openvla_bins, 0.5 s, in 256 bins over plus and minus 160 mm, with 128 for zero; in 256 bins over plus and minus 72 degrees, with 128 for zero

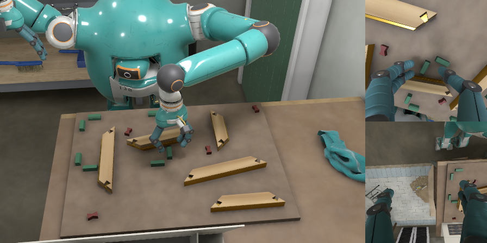R -470 -190 1201, 0 73 68, 100 -7 7, 126, tips 0 -75 146, 12 74 147, -12 74 147. L -31 64 1206, -1 73 68, -88 31 -35, 47, tips 0 33 146, 12 -31 147, -12 -31 146. Base. Camera 950, 0 -73 -68

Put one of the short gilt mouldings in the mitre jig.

128 128 128 128 128 128 255 128 128 128 128 128 128 128 128 128 204 170 84 128 86 89 95 128 128 128 128 128 128 128 128 128 128 128 128
